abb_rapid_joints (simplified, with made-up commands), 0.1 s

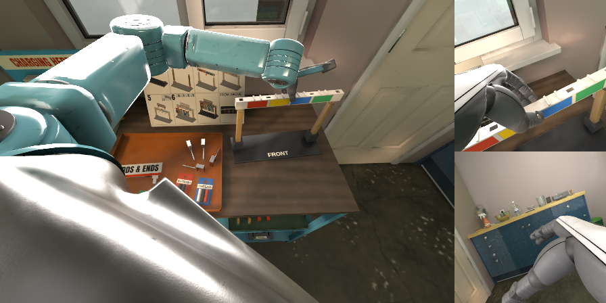R joints -53 13 28 109 40 23 62, 233 -493 100, 93 16 -34, 25 -93 25, 96, tips 15 -12 123, 21 106 124, 4 106 125. L joints 88 40 -89 106 39 -82 123, 586 170 247, 32 -30 -90, -73 -69 -2, 15, tips 17 -33 123, 21 -63 125, 4 -63 125. Torso joints 357. Base. Head 38 55. Camera 108 44 602, 45 35 -82, 62 -79 0
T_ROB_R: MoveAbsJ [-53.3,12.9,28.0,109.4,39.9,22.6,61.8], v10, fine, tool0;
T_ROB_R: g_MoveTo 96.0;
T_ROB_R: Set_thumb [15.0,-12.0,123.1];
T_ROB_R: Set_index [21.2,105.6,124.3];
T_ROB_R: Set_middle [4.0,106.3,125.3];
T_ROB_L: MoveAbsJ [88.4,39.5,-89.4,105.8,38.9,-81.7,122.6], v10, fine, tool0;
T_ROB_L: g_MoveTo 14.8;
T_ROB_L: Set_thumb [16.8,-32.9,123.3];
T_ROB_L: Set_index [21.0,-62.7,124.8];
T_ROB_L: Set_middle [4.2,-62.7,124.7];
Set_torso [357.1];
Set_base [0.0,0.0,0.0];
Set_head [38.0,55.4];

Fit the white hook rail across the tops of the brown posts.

T_ROB_L: MoveAbsJ [88.0,39.5,-89.5,105.7,38.5,-81.5,122.8], v20, fine, tool0;
T_ROB_L: g_MoveTo 0.3;
T_ROB_L: Set_thumb [17.0,-48.0,118.2];
T_ROB_L: Set_index [20.5,-51.8,121.3];
T_ROB_L: Set_middle [4.5,-57.1,122.6];
Set_head [37.9,55.4];
